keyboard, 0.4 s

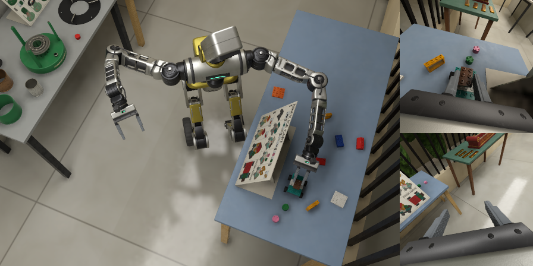R -373 1605 745, 35 57 -74, -90 0 -43, 82. L 393 1821 574, -33 58 -75, -92 0 40, 31. Base. Camera 1914, -4 91 42, 100 4 0

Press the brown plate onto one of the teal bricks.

L> a10 f7 s22 x10
